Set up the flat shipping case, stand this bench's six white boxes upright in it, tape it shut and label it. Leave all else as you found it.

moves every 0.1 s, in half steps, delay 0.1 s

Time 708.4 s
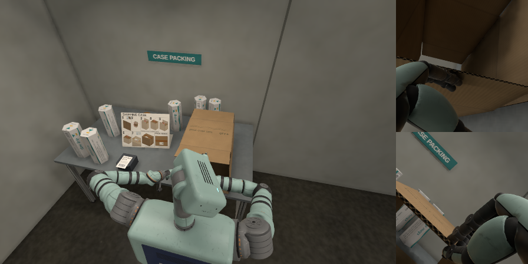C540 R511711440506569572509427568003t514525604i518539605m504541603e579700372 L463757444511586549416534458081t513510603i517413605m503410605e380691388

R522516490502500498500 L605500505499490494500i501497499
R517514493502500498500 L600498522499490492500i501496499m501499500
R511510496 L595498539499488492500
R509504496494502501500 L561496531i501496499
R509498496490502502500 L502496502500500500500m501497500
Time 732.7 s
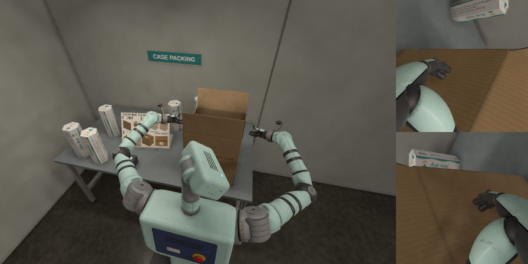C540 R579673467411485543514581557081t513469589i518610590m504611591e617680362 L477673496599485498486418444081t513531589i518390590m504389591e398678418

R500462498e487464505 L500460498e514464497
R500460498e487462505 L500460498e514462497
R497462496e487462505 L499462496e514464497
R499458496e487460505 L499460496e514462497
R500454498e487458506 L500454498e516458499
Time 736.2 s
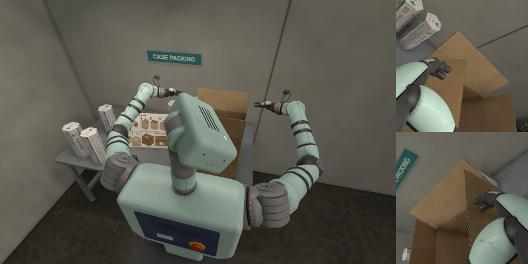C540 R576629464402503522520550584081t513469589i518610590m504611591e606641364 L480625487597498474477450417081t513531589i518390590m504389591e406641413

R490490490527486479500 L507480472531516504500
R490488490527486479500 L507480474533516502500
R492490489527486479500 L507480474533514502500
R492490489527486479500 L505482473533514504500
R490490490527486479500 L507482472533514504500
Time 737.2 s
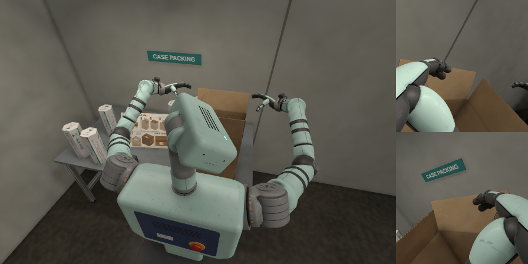C540 R571626459408538507505495600081t513469589i518610590m504611591e603643366 L484617473585529457454504412081t513531589i518390590m504389591e408643414

R490490488525486479500 L507482472533514504500
R492490487525486479500 L507480472533514504500
R492490489527486479500 L509480472531516504500
R490490488526486477500 L509482472531516504500
R490490488526486477500 L507480470533514504500
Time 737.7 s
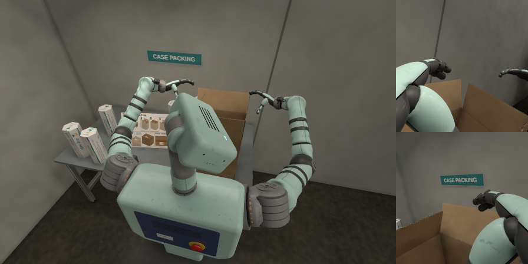C540 R569625457417555507488471595081t513469589i518610590m504611591e602643368 L486613466578546457441528424081t513531589i518390590m504389591e410643415

R490490488527486479500 L507480470533514504500
R488490488527486479500 L507482470533514504500
R490490488526486477500 L507480470533514504500
R490490488527486479500 L507480472531516504500
R489492486527486479500 L509480470531516504500
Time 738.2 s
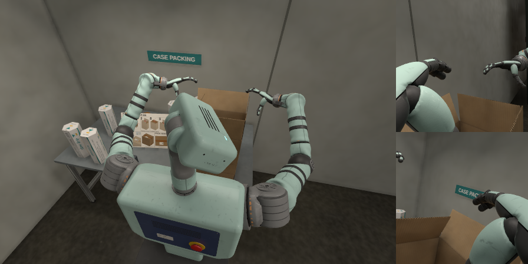C540 R567623454429569513468452582081t513469589i518610590m504611591e601643369 L488609459570562465431547445081t513531589i518390590m504389591e412641416

R489492486524486477500 L509482470533514504500
R489490486524486477500 L507482470533514504500
R488490488527486479500 L507482470531514504500
R488492488527486479500 L507482470531514504500
R489492486527486479500 L507482470533514504500
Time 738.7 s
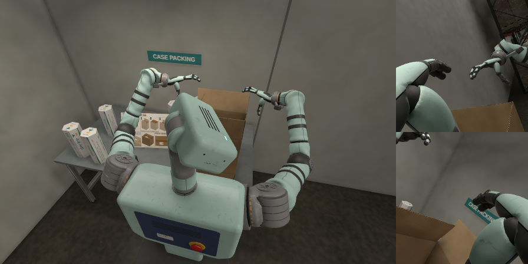C540 R565622452443579523447443563081t513469589i518610590m504611591e600643370 L490605452563574477423557472081t513531589i518390590m504389591e414639417

R489492486527486479500 L507482470533514504500
R492492487523486480500 L507482470533516504500
R495494493512492488500 L507482470533516504500
L507484472529512505500
L503490483517508503500
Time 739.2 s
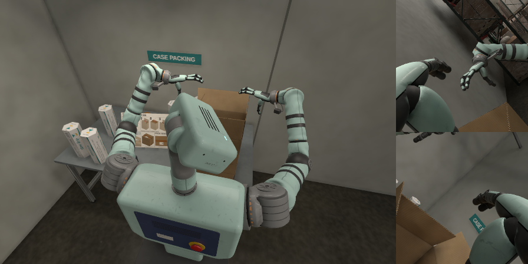C540 R563621450453582532432443546081t513469589i518610590m504611591e600643370 L492602445558581494419558501081t513531589i518390590m504389591e416636418

hold
hold
hold
hold
hold
L497496494
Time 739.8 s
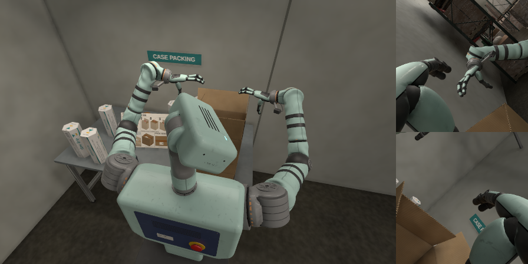C540 R563621450453582532432443546081t513469589i518610590m504611591e600643370 L492601444557582496418558506081t513531589i518390590m504389591e416635418

hold
hold
L500498498
hold
B501500501
B508500506
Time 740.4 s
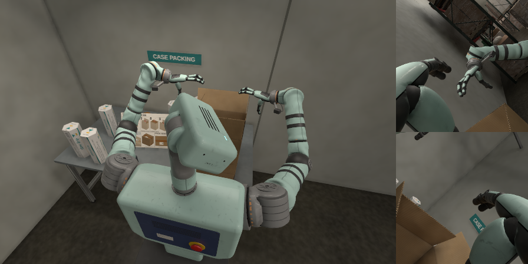C540 R563621450453582532432443546081t513469589i518610590m504611591e600643370 L492601444557582496418557506081t513531589i518390590m504389591e416635418

B521500515
R501500506500500500500 B534500524
B543500531
R502508522 B548500534
B549501535
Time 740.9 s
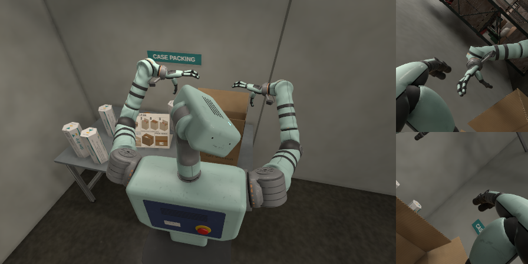C540 R555621475450582528428443539081t513469589i518610590m504611591e599643399 L485601462557582502418557498081t513531589i518390590m504389591e412635430

B545501533
B537500527
R493486475 B525500518
B512500509
hold
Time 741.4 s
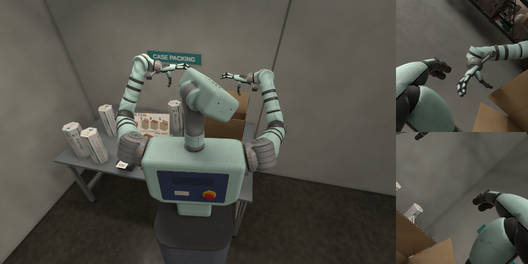C540 R545622498448582523425443533081t513469589i518610590m504611591e597643424 L477602479557582506419558491081t513531589i518390590m504389591e406635439

hold
hold
hold
hold
hold
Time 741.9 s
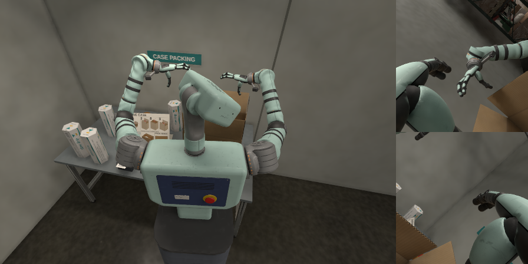C540 R545621497448582523425443533081t513469589i518610590m504611591e596643425 L477601478557582506419557491081t513531589i518390590m504389591e407635439

hold
hold
hold
R534496486500506500500 L531522500500506500500
R568496483500512500500 L562548515500512500500
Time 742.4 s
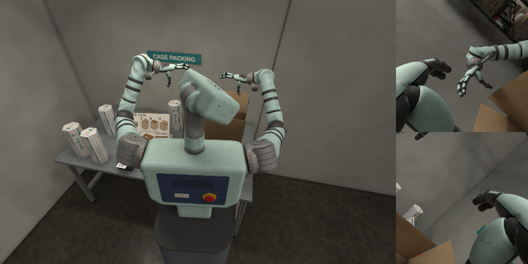C540 R548621495448582524426443534081t513469589i518610590m504611591e598643423 L479603478557582505419558493081t513531589i518390590m504389591e409637440

R580498483500514500500 L577556520500514500500
R582498483500516500500 L577556522500514500500
R580498481500516500500 L575556519502514500500
R569496479500512500500 L565552512502514500500
R540494484500508500500 L535530504
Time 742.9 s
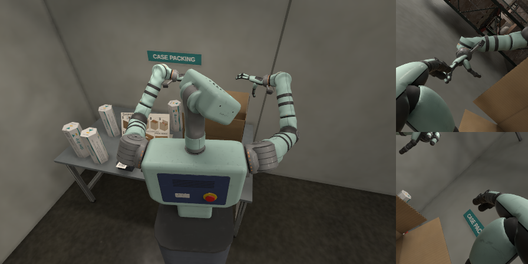C540 R570621492452582531431442544081t513469589i518610590m504611591e609644413 L500620484558582497418558504081t513531589i518390590m504389591e425644443

L508506499
R493496497500500498500 L493498497
L493498497500500500500
L496498499
Re516482489
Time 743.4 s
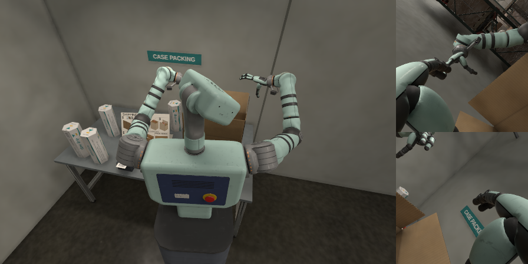C540 R571621491453582532432443545081t513469589i518610590m504611591e610644412 L501621484557582497418558505081t513531589i518390590m504389591e426644443

Re536460473
Re539446470
Re533444471
Re526442477
R495496497e520446478
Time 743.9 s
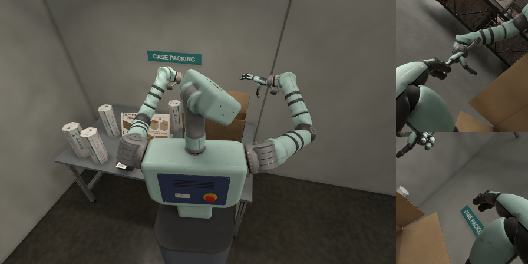C540 R572621491453582532431443545081t513469589i518610590m504611591e620630404 L502621484557582497418557505081t513531589i518390590m504389591e426644443

Re515444483
hold
hold
hold
hold
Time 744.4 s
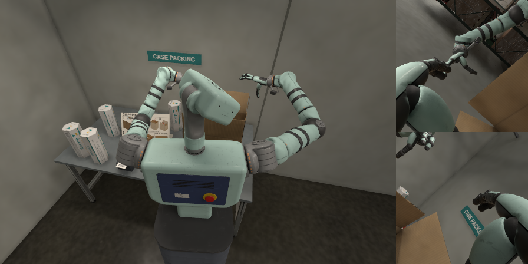C540 R572621491453582532432443545081t513469589i518610590m504611591e622623401 L501621484557582497418557505081t513531589i518390590m504389591e426644443

R497496496
R496506499 L499504496500502500500
R490532502500496500500 L507532497500508500500
R485560505500492500500e485556519 L509560496500514500500
R482582503500490500500e481574520 L497576496500518500500
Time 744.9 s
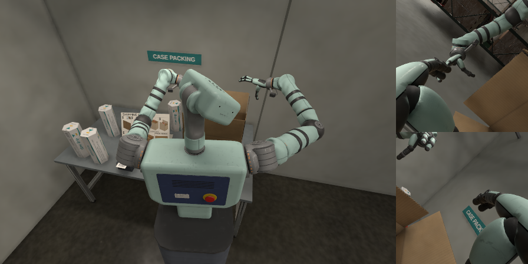C540 R570629492452582530430443543081t513469589i518610590m504611591e620629403 L503628484557582493419557510081t513531589i518390590m504389591e428648442

R478584500500490500500e484562511 L491580494500520500500
R469558500500492500500 L508564488500516500500
R462528501 L533544482500508498500
R464508503500498498500 L549532481499502494500
R470498502 L558530481498500488500
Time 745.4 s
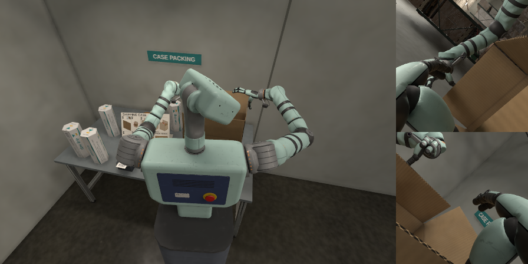C540 R563643493450582527428443539081t512469589i518610590m504611591e617639406 L509645481558580486422559518081t513531589i518390590m504389591e433657438

R480494502 L554538484497500484500
R484494501 L546548485497500482500e527538479
R482496501 L533558490496500480500e509532480
R480498502t501500501 L521564494497500482500e508534478
R478498502t502500501 L509566496497500486500t498499501
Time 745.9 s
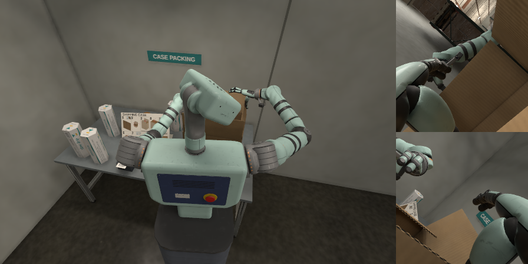C540 R558643494450582527428443539081t512469589i518610590m504611591e615639408 L521659478569570484432571517081t514532588i518390590m504389591e439666433

R470502504 L505560495498500490500
R453508509t500501500 L501536496
R437520512t501500500 L498516498
R433532512t501500500
R437542512t502500500 L498500498
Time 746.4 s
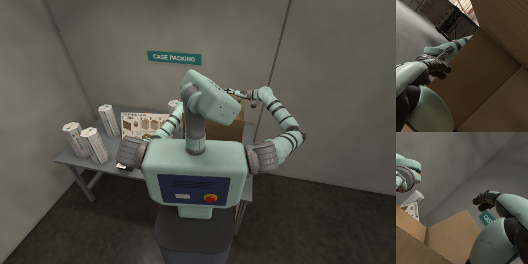C540 R546647497450583527427444539081t512469589i518610590m504611591e611642413 L522668478572568483434574516081t512531589i518390590m504389591e441670430

R445552510e474528515 L500500498501500504500t501500500
R455558508e477532508 L502502498502500510500
R468558504t503501500e478536504 L506504497505500515500
R478556502e482536499 L507510497506500523500e491478516
R486548501 L509512494507500529500t501501500e486466523
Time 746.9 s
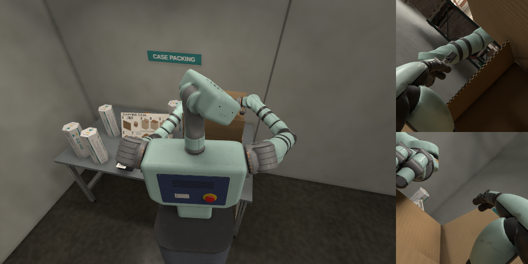C540 R536662499450583527427444539081t513469589i518610590m504611591e605649415 L524670477562577486425564518081t513531589i518390590m504389591e440667432

R489542498 L509514494506500533500
R494530499t503500500 L507514497509500535500
R496518499 L507514497509500535500
L505514495508500533500t499501499
Rt503500501 L501516496508500533500t498501499
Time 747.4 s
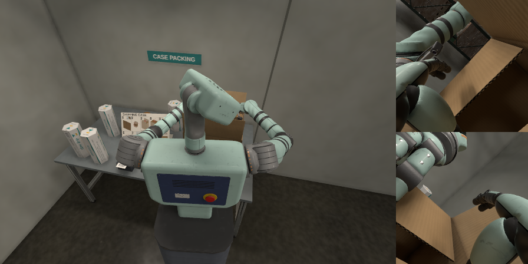C540 R535669500450583527427444539081t514469588i518610590m504611591e603653415 L526675477533594492409534522081t513531590i518390590m504389591e440658438

L502516498508498533500
L502516498508498533500
Rt501500501 L503516495509500535500t498502498
L504514497508500531500
L500506498505500515500
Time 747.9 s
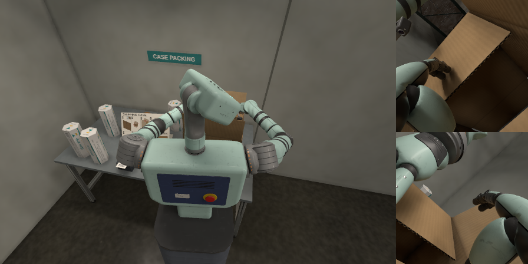C540 R535669500450583527427444539081t515469589i518610590m504611591e603653415 L526680477502600500403502522081t512531589i518390590m504388590e446649442

Rt499500500 Lt500501498
Rt498500499 Lt499501499
Lm500503502
Lt500501499m500503503
Lt499500499m500504503
R496498499 Lt501501499
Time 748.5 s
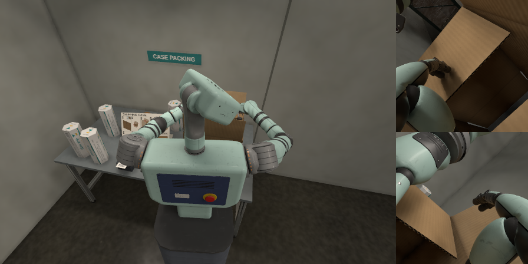C540 R535669500450582527428443539081t513469589i518610590m504611591e603654414 L526680477500600501403500522081t512531589i518390590m503387590e447648442

hold
Lm500505503
hold
hold
R518460507500510500500 Lm500506503
R535424516500520500500 Lt501500500
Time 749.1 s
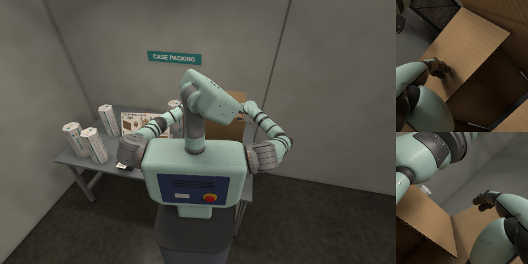C540 R537666501451582529429443541081t513469588i518610590m504611591e604652414 L526681477500600501403500523081t513531588i518390590m504388590e447648442

R538412519500524500500
R535412524500526500500
R528412529500528500500
R518410533502530500500
R514410534502532500500e504424511
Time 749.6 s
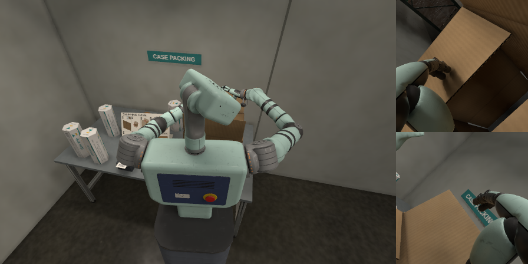C540 R546642509460582540442443558081t513469588i518610590m504611591e610635415 L526681477500600501403500523081t513531588i518390590m504390591e447648442

R515412538502534500500
R519430545504534501500
R522452553509532502500
R528476564513532504500 Lt500500501m500503502
R532496573515532505500
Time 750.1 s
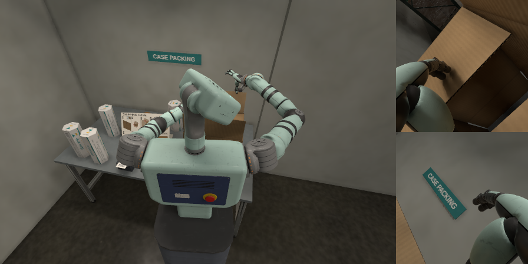C540 R553627524472579555463438570081t513469588i518610590m504611591e607622420 L526680477500600501403500523081t513532588i518390590m503390591e447648442

R533504577516530507500
R532506575515530505500
R529512568515530503500 Lt499500501
R524526551515526503500 Lm499502502
R508554513 Lt498499500
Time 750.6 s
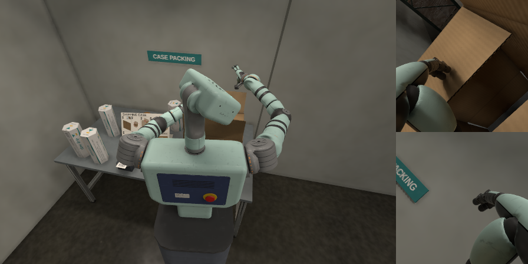C540 R563629543485569571485428568081t513469588i518610590m504611591e595630428 L526680477500600501403500523081t513532590i518390590m504390591e447648442

R496572476504506499500 Lt501500499
R489540451500502500500 Lt500499499m500502501
R485496440498496500500 Lt498499499
R478484439496484499500 L497500496t500499500
R473490442491474498500
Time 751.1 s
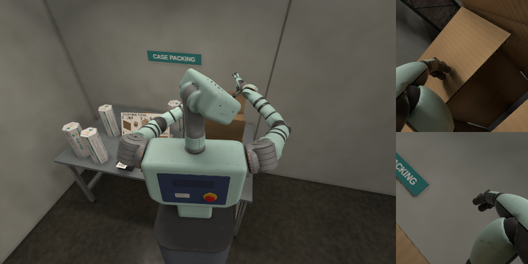C540 R560637532483569570483428567081t512470589i518610590m504611591e602640421 L526681477500600501403500523081t512531588i518390590m503390591e447648442

R473500442489474496500 Lt501499500
R475508440487478494500
R476518439483488495500t502497498
R479528441480498493500t502496497 Lt501500500
R484538446476504492500t503495497 Lm499501500
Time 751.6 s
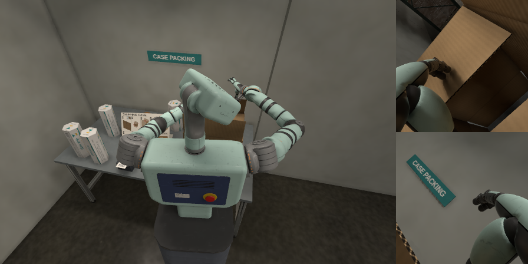C540 R554641516477578558470438572081t510471591i518610590m504611591e611635414 L526681477500600501403500523081t514531589i518390590m504390591e447648442

R487548454472508491500
R490558467472512489500t503495496
R494562481472516491500t503495496 Lt499500500
R500564488470518491500t503496496e485500517 Lt498500501
R502562491470518491500 Lm499501501
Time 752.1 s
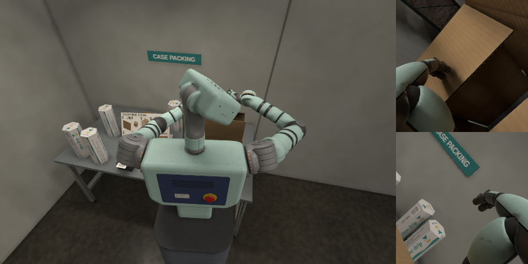C540 R553658507490593536475462589081t513468589i518610590m504611591e611635415 L526681477500600501403500523081t515531588i518390590m504390591e447648442

R503558495470518493500t501497497 Lt497500501
R502552498471516495500t501497498 Lt496500501
R504550497471516495500
R504544497475514495500 Lm500500501
R502526498485510495500t502498497 Lt496500500
